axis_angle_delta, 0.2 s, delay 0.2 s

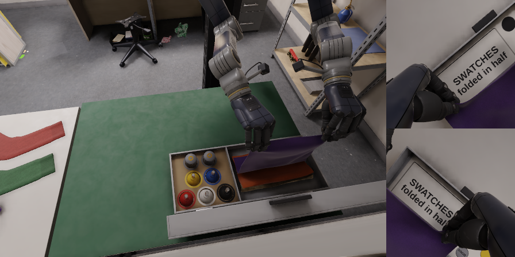R 696 -76 193, 49 15 -86, 82 25 51, 0, tips 14 39 126, 19 53 126, 3 51 127, -13 47 122, -28 49 109. L 695 108 193, 50 -10 -86, -84 17 -51, 0, tips 14 -42 126, 21 -51 126, 5 -51 127, -13 -47 121, -28 -49 109. Base. Camera 902 -284 638, -53 6 -84, 13 99 -1

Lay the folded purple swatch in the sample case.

right position: 2.5 0.1 -2.2; rotation: -0.31 0.95 0.00 1.5; thumb: 0.4 3.1 -1.2; index: 0.1 -1.9 -0.7; middle: 0.1 -0.9 -0.5
left position: 2.5 0.1 -2.2; rotation: 0.12 0.99 0.00 1.2; thumb: 0.4 -2.9 -1.1; index: -0.1 1.6 -0.7; middle: 0.0 1.0 -0.5; ring: 0.0 0.0 0.0; little: 0.0 -0.1 0.0
base: 0.0 0.0 0.0
